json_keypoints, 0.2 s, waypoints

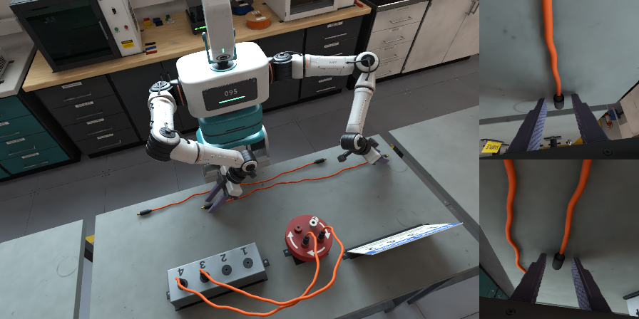R 373 -185 19, 2 -66 -75, 100 4 0, 44. L 385 564 19, -5 74 -68, -100 -7 0, 44. Base. Camera 970 -152 951, -64 12 -76, 28 96 -9
{"right": {"points": [370.4, -106.0, 109.0, 341.4, -186.2, 18.7, 405.0, -183.9, 18.8]}, "left": {"points": [391.1, 475.9, 99.8, 353.4, 562.1, 18.7, 417.1, 566.3, 18.7]}, "base": [0.0, 0.0, 0.000]}

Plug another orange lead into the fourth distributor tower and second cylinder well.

{"right": {"points": [370.7, -106.0, 109.0, 361.7, -185.4, 18.7, 385.4, -184.6, 18.7]}, "left": {"points": [391.1, 475.9, 99.7, 373.5, 563.3, 18.5, 397.3, 564.9, 18.6]}}
